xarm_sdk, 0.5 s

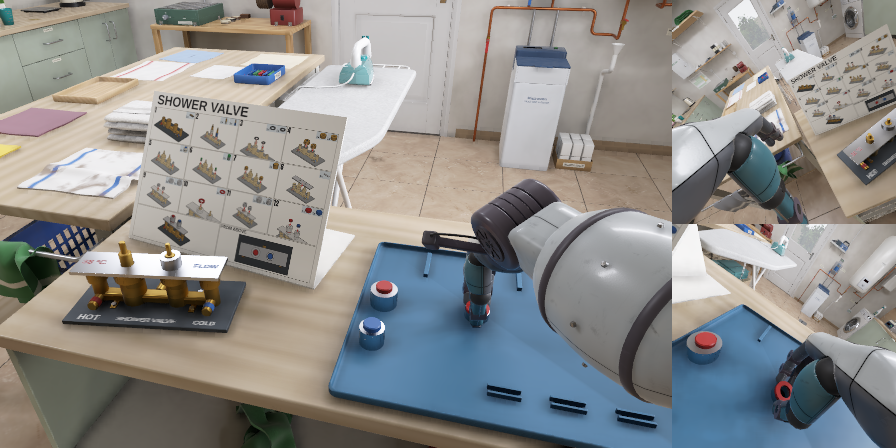R 814 -421 26, 0 0 -100, 100 -4 0, 28, tips 21 33 153, 34 80 154, 9 82 154. L 673 349 314, 0 0 -100, -100 0 0, 119, tips 21 14 152, 30 -130 154, 6 -130 154. Camera 165 -341 547, 84 19 -51, 22 -98 -1
right.set_servo_cartesian([813.5, -421.2, 26.1, 179.9, 0.3, 87.7])
right.set_gripper_position(197)
right.move_thumb(21.5, 32.9, 152.8)
right.move_index(33.9, 79.8, 154.2)
right.move_middle(8.8, 81.9, 153.8)
left.set_servo_cartesian([673.4, 348.6, 314.5, -180.0, 0.0, -90.0])
left.set_gripper_position(850)
left.move_thumb(21.5, 13.7, 151.9)
left.move_index(29.9, -129.6, 153.6)
left.move_middle(5.8, -130.1, 154.5)

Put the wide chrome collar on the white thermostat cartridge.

right.set_servo_cartesian([813.5, -421.2, 57.2, 179.9, 0.3, 87.7])
right.set_gripper_position(89)
right.move_thumb(23.1, 50.2, 148.7)
right.move_index(32.9, 71.8, 152.2)
right.move_middle(8.8, 74.9, 151.8)
